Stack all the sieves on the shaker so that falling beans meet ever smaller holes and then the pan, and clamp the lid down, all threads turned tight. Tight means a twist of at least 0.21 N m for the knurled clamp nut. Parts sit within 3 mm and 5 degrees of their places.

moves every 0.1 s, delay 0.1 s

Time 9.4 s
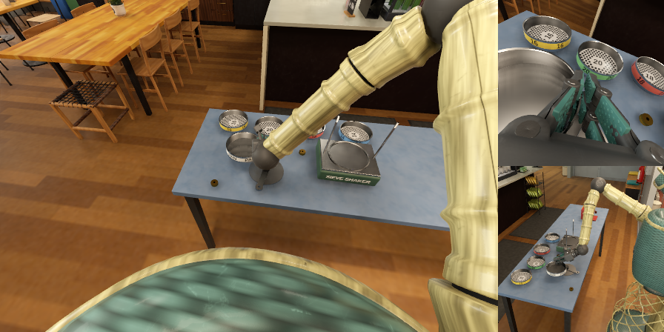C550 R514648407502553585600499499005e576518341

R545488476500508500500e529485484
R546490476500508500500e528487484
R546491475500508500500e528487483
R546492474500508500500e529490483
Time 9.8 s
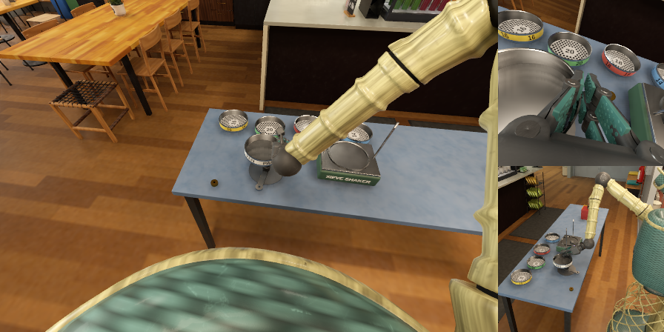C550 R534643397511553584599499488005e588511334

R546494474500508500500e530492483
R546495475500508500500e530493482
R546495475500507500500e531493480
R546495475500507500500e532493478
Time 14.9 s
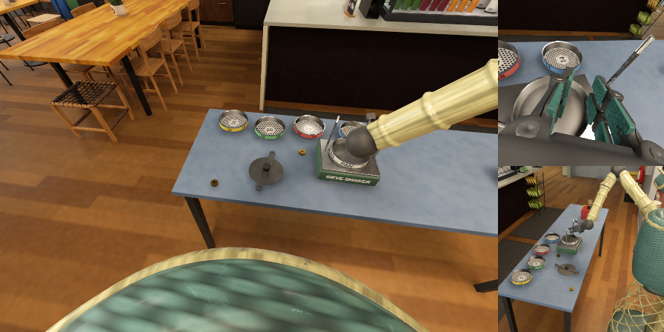C550 R606628393553555565578499438030e622499306

R504467539499489501500e500484483
R512471540499490501503e503490485
R520476540499491501500e506495488
R526480539499491501504e508499492
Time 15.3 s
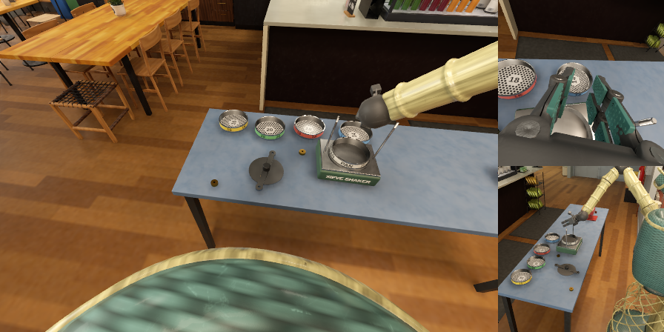C550 R609614410541557571587499451033e622492299

R532485538500491501500e511505495
R536491536500491501500e514510498
R539498533500491501503e519516499
R541505530500490500505
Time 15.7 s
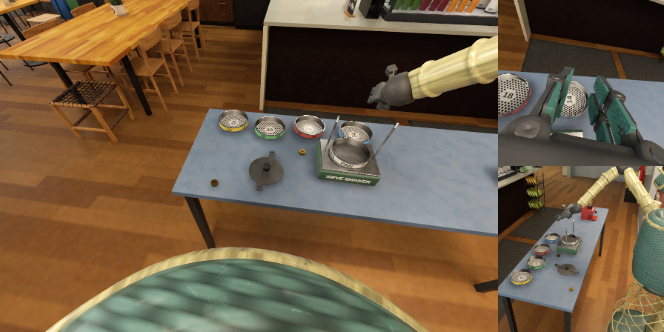C550 R623608427531558576593500463037e625493297

R541514525500488500500
R540523519501486500504
R537532511502485500500
R532540504502485500500
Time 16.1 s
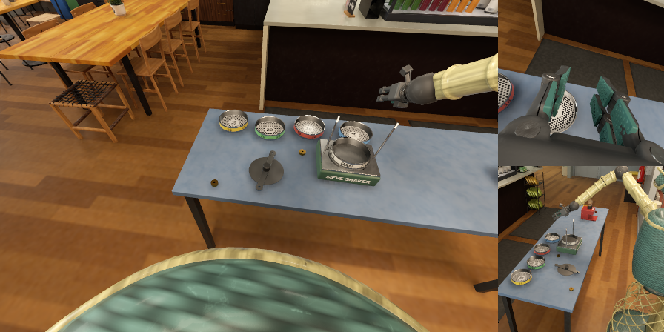C550 R638613436518558579598500478044e638505297

R524545498504486500500
R516548494505487500500
R509549491505491500500
R503548492504494501503
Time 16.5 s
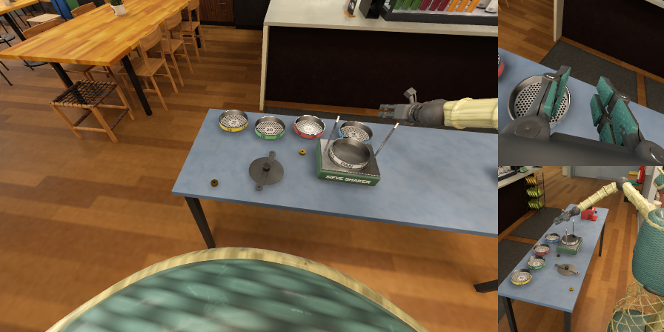C550 R649634436500554584600500501043e659533290

R499541494
R498531496501499500500
R497517497
R498506498
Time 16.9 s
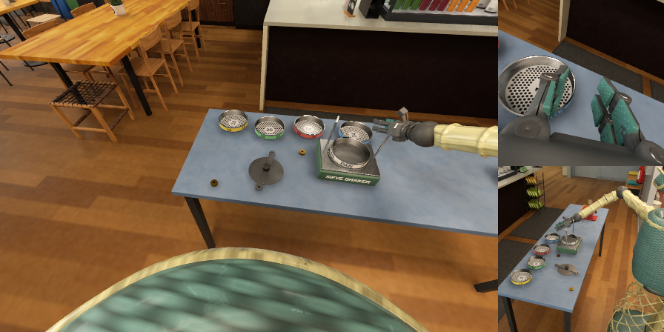C550 R648650434496552585600500505046e667555285

hold
hold
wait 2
R498503509
R497506518
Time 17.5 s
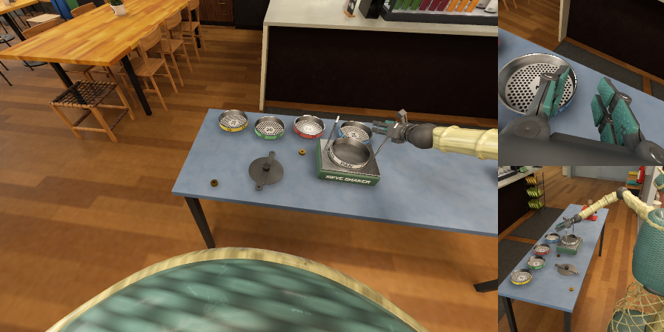C550 R648651434496552585600500505046e667557285

R495510523
R495512523500500500489
R496515519
R498518515501500500486
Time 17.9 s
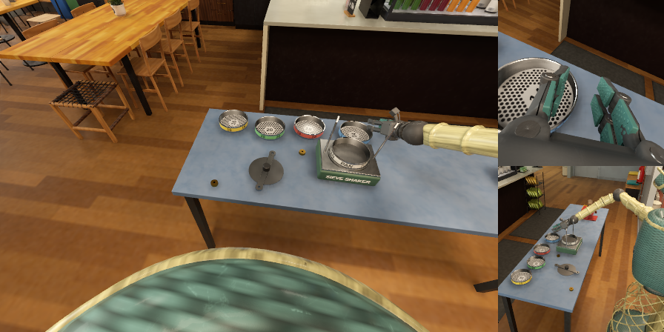C550 R647655443496552585600500505040e663561293

R498519509
R500518503
R500510501
hold
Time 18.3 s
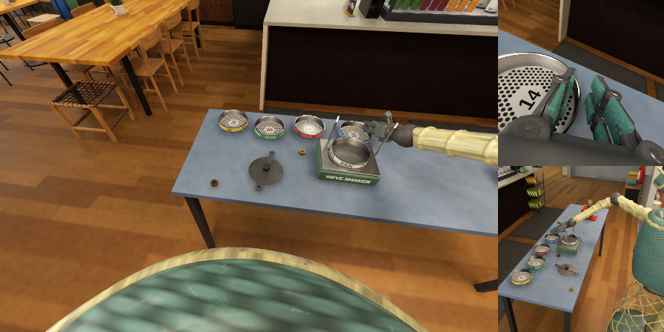C550 R646663448495551586600501505026e662570297

hold
R499499499500500500474
hold
hold
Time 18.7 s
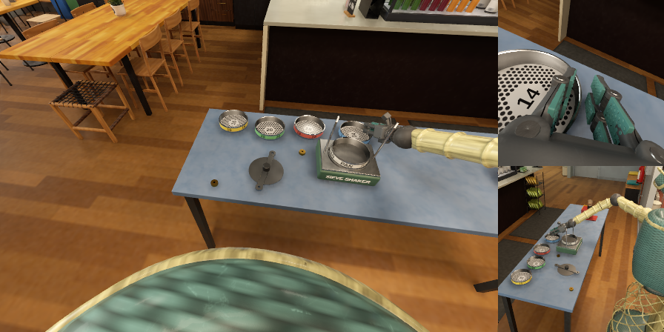C550 R646664448496551586600500505023e662572297

hold
hold
R499499500500500500500
hold
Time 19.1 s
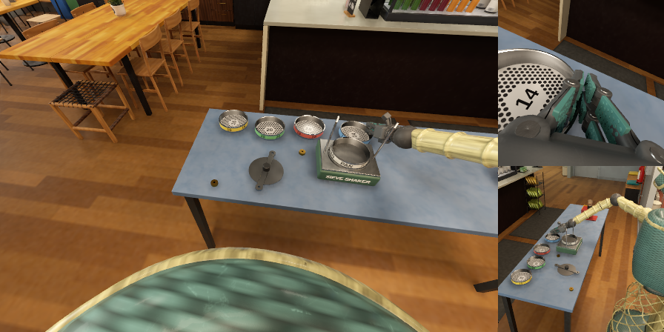C550 R646664448496551586600500505005e662571297

hold
R501487500
R504473500
R505458499
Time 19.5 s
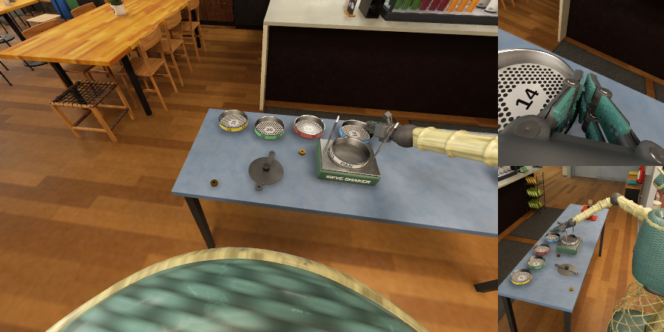C550 R647661448496551586600500505005e662570297

R505449499500501500500
R503445498499503500500e490443500
R501444497499504500500e486440500
R496444495500507500500e482438500
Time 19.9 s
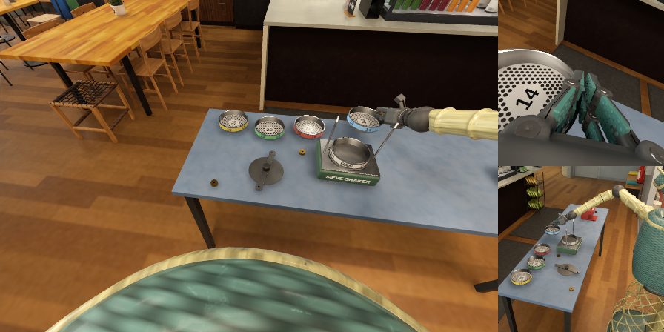C550 R649640447498551586600499502005e660551295

R492447492500511501500
R485454489499515501500
R480463486499517500500
R477471485499518499500
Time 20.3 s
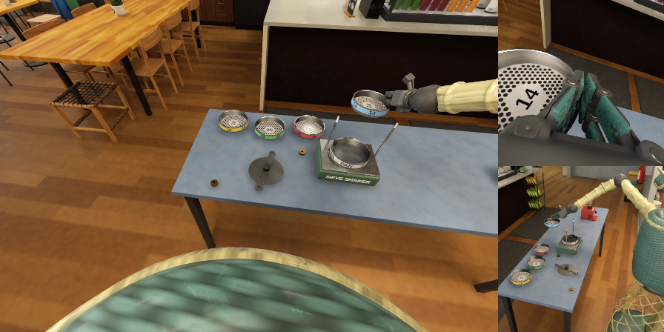C550 R645619443513551585599500485005e651526295

R475478483499519500500
R472484481500520500500
R471488479500519500500e463470513
R470492473500519500500
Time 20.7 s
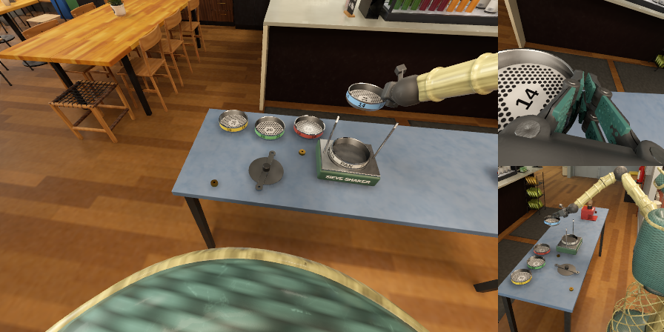C550 R634611435537551578591499458005e637508299

R470497467499519500500
R472506460499518501500
R475514456500516501500e481491509
R478520454500515500500
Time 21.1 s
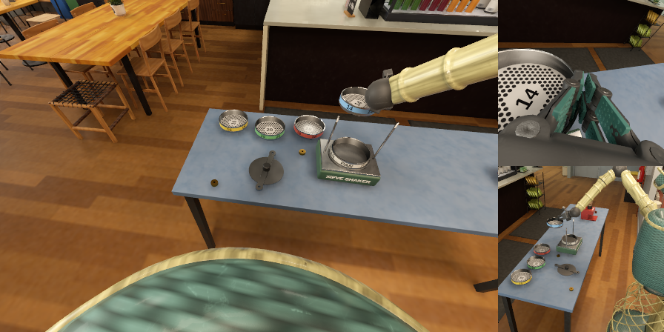C550 R623611420556551565576499436005e625498303

R481522455500515500500
R484525455500513500500
R487528455499512500500
R490530455499510501500e495510513
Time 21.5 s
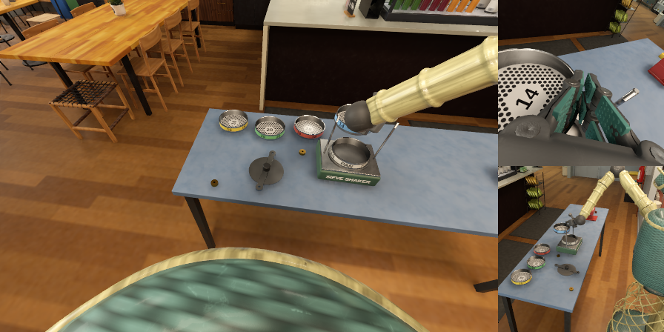C550 R616620403567551554564499423005e620498307

R492529459500508501500e497511512
R496524467500506500500
R500518477
R501509489
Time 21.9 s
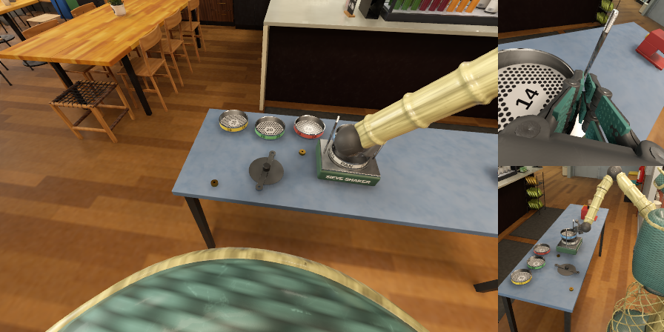C550 R613632386573551546554498416005e619503313

hold
R499499499
hold
R499500500501500501500
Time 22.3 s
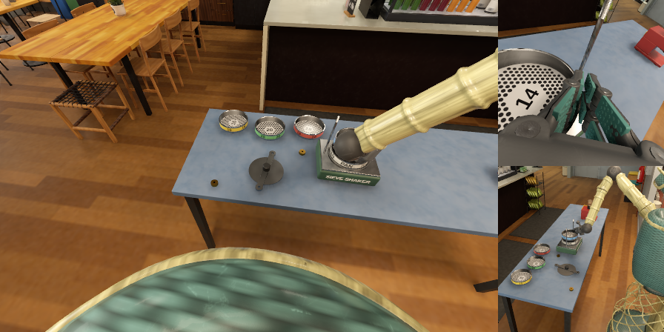C550 R613634383573552545553498415005e619504313

R499505499
R499510499
R499512500501500500500
R499510500
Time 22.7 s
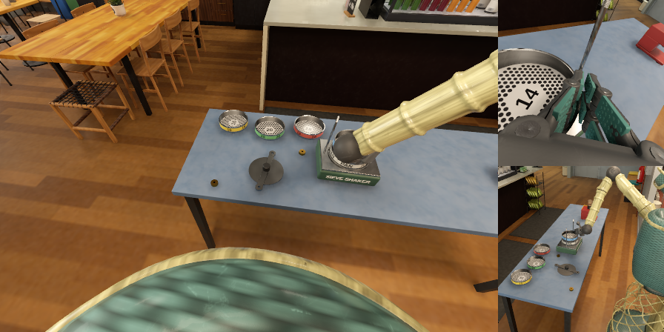C550 R613638383573552545553498415005e619506314

R499506499
R498502499499500499524
R498501500
hold
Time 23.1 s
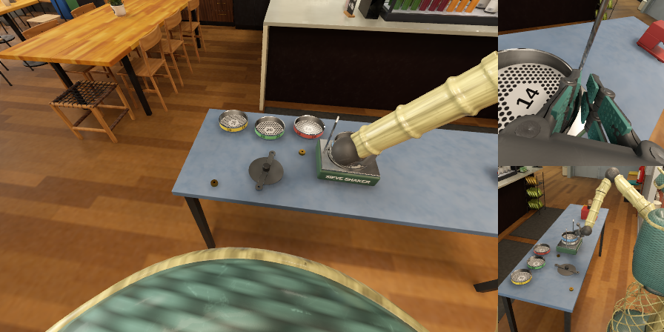C550 R612640383573551545553499415022e619508316

R500500500500499500500
hold
hold
hold
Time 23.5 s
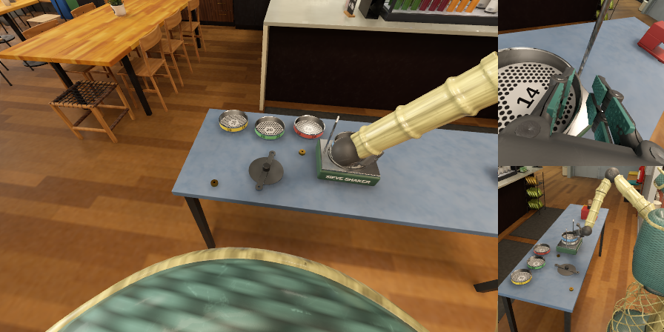C550 R612640383573551545553499415030e619509317

R497488498
R493478495
R486475494500497500500
R477479495500494500500e492481490
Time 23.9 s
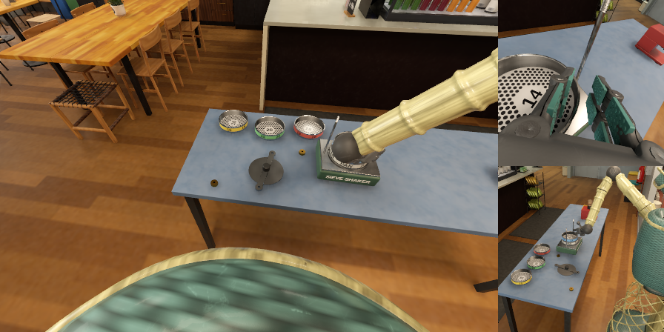C550 R611635382573551545553499415030e619505314

R464482496500490501500e487482494
R454483498500487501500e484483497
R448487500499484501500e482487501
R446492504499483501500e482491504
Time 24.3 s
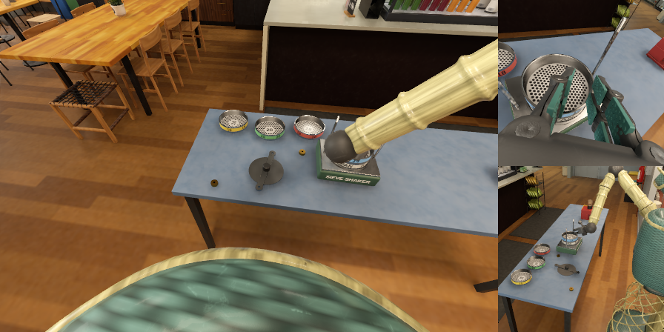C550 R594626380563552557567499426030e614497311

R447498510499483501500e482497509
R449502516499483501503e482502512
R451507522499484501500e482507516
R454511528499485501500e482511519
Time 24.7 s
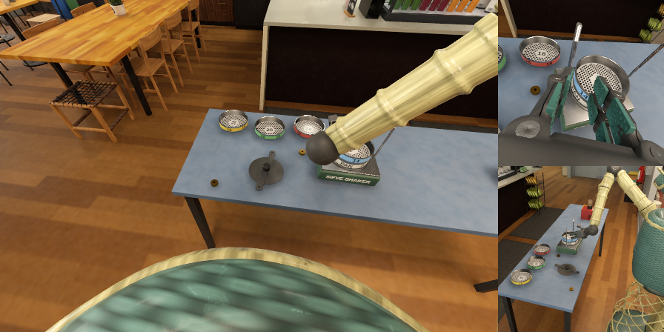C550 R571625385547554570583499445033e606495314

R457513533500485501500e483515521
R460514536499486501504e485516520
R463514538499487501500e486516519
R464513539499487501500e486517518
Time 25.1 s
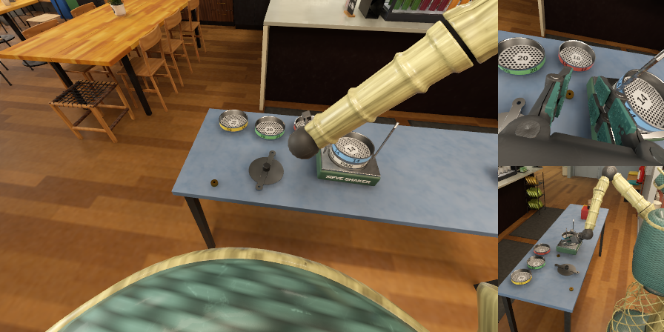C550 R553631400531555577593499463037e598500323

R465512540500487501500e487517517
R465510542500487501504e487517517
R466510542499487501500e488517516
R467509542499487501500e487518515
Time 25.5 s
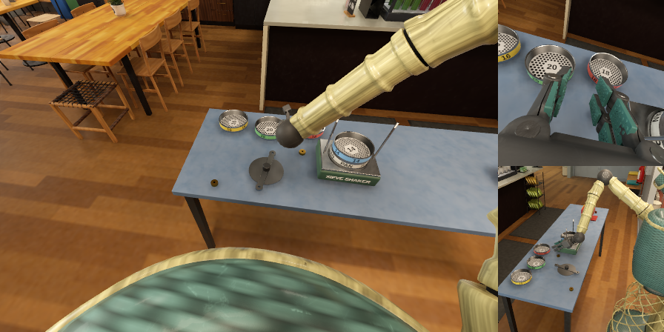C550 R538636417516556581598499481041e591507331

R467509542500487501500e487519515
R466508542500487501504
R466509542499486500500
R466509542500486500500
